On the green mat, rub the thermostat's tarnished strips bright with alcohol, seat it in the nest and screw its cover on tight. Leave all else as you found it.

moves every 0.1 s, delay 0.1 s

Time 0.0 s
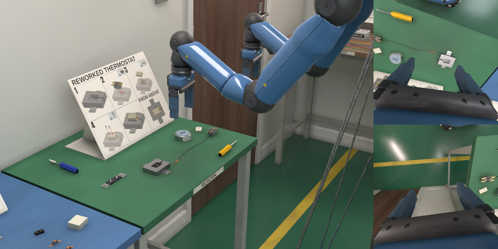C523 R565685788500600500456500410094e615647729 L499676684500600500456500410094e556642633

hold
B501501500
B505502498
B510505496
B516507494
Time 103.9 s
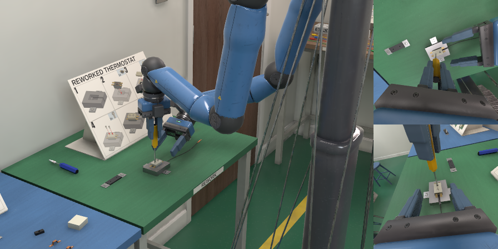C523 R483710681451542424416500554065e579649704 L477694673499600500593501536016e531651617

hold
L500502500500523500500
L500502500500545500500
L500502500500553500500
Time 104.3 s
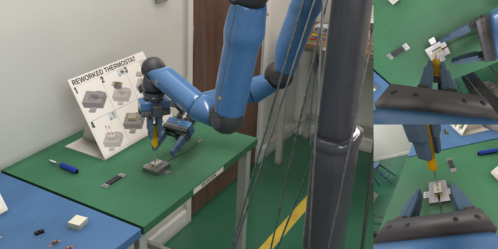C523 R482710681451542424416500554065e579649704 L477694673500600500599500512016e531651617

L500502500500554500500
L500502499500554499500
L500502499500554499500
L500502500500554500500
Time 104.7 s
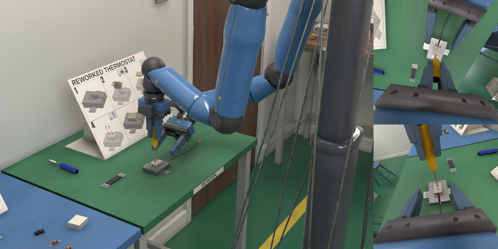C523 R482710681451542424416500554065e579649704 L477694673500600500578500438016e531651617

L500502500500554500500
L500502500500554500500
L500502499500554500500
L500502500500555500500
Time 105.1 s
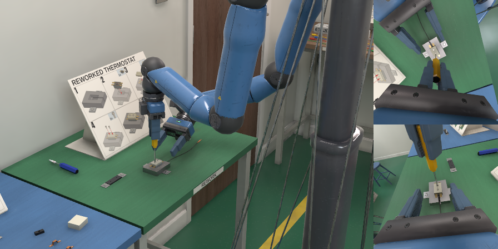C523 R483710681451542424416500554065e579649704 L477694673500600500511500401016e531651617

L500502500500555500500
L500502500500554500500
L500502499500555500500
L500502500500555500500
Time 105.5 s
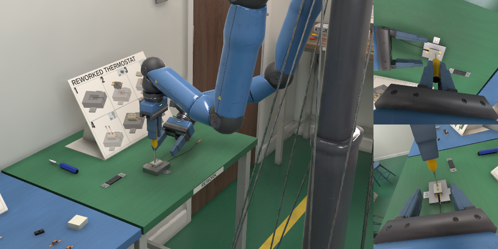C523 R482710681451542424416500554065e579649704 L477694673500600500436500423016e531651617

L500502500500555500500
L500502500500555500500
L500502500500555500500
L500502500500555500500
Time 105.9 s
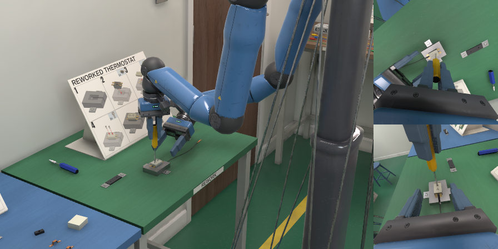C523 R482710681451542424416500554065e579649704 L477694673500600500400500492016e531651617

L500502500500556500500
L500502500500556500500
L500502500500552500500
L500502499500533500500
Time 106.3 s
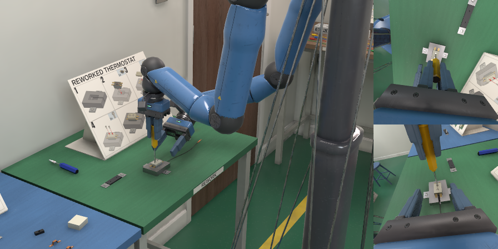C523 R483710681451542424416500554065e579649704 L477694673500600500424500565016e531651617

L500502499500513500500
L500502500500505500500
hold
hold
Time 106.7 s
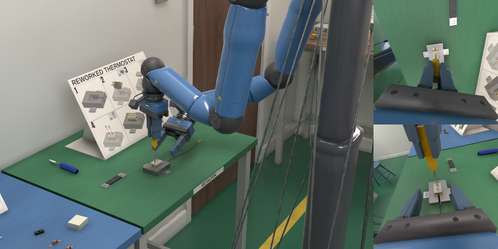C523 R483710681451542424416500554065e579649704 L477694673500600500438500578016e531651617

L500502500500522500500
L500502500500541500500
L500502500500548500500
L500502500500545500500
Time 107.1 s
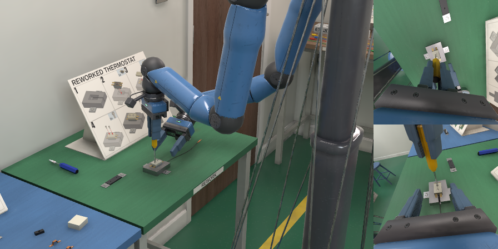C523 R483710681451542424416500554065e579649704 L477694673500600500470500595016e531651617

L500502500500529500500
L500502500500513500500
hold
hold
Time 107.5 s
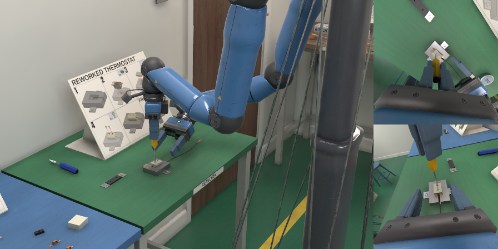C523 R483710681451542424416500554065e579649704 L477694673500600500502500600017e531651617

L500501499500497500500
L500500499500492500500
L500497500500492500500
L501493501
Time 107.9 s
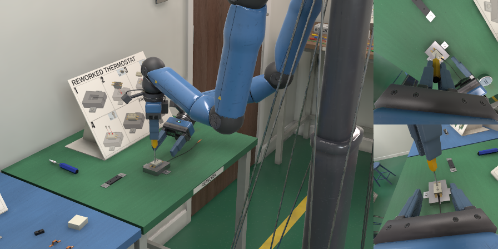C523 R482710681451542424416500554065e579649704 L477694673500600500495500600017e531651617

L505492507500499500500
L508494512500496500500
L506497509500477500500
L502499503500457500500
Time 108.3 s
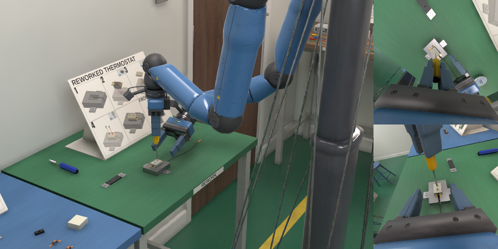C523 R482710681451542424416500554065e579649704 L479691676500600500485500599017e530650618

L501500500500449500500
L500500499500447500500
L500500499500446500500
L500499500500446500500
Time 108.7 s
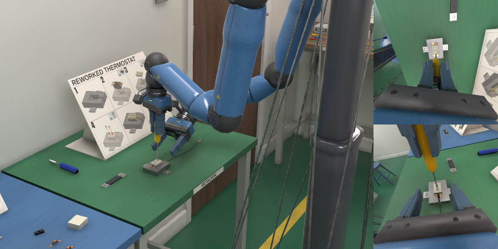C523 R482710681451542424416500554065e579649704 L479691676500600500420500561017e531650618

L501499500500447500500
L501500500500447500500
L500500500500446500500
L500500500500446500500
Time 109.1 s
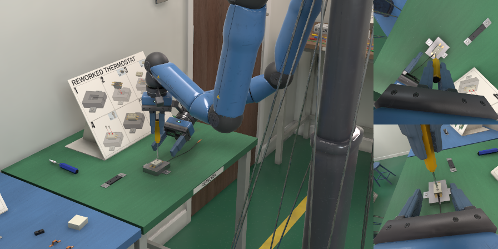C523 R482710681451542424416500554065e579649704 L479691676500600500401500484017e531650618

L500500500500446500500
L500500500500447500500
L500499500501447500500
L500499500501446500500
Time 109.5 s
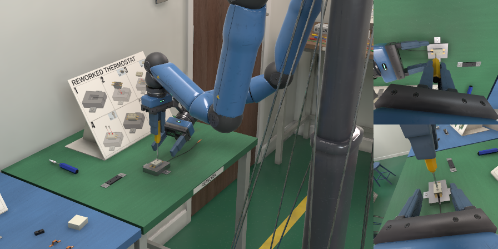C523 R482710681451542424416500554065e579649704 L479691677500600500444500417017e530650618

L501500500500446500500
L501500500500446500500
L500500500500446500500
L500500500500447500500
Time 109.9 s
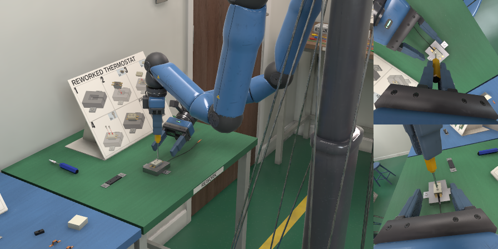C523 R482710681451542424416500554065e579649704 L479691677500600500523500403017e531650618

L500499500500447500500
L500499500500450500500
L500501500500469500500
L500503500500489500500
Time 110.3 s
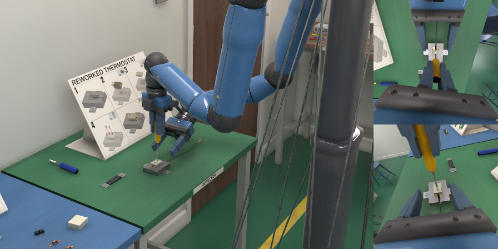C523 R482710681451542424416500554065e579649704 L479691677500600500583500444017e530650618

hold
hold
hold
L501504499
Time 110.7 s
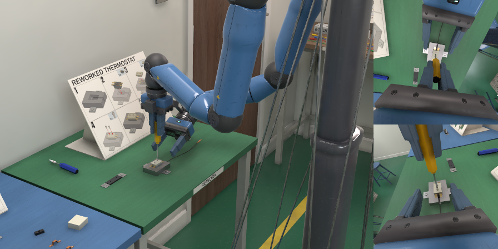C523 R482710681451542424416500554065e579649704 L479692677500600500585500447017e530650618

L501507499500502500500
L501505500500509500500
L500503500501515500500
L500503500501511500500
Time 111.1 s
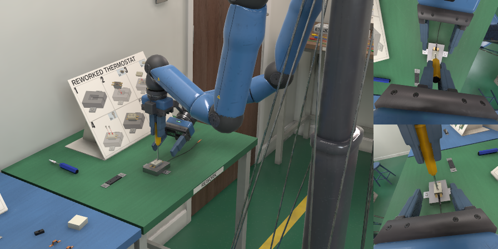C523 R483710681451542424416500554065e579649704 L479693676500600500578500437017e531650618

hold
L500503501500501500500
hold
L500503500500499500500
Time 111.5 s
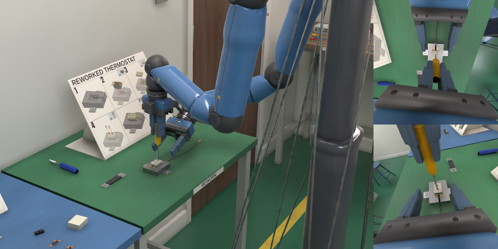C523 R483710681451542424416500554065e579649704 L479693676500600500576500435017e531650618

L500503500501492500500
L500503500501485499500
L499500501500488499500
L500498501
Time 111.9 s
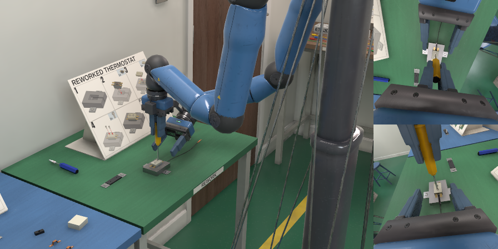C523 R482710681451542424416500554065e579649704 L479693676500600500585500447017e531650618

hold
L500499500
L500502500
L500504500500501500500
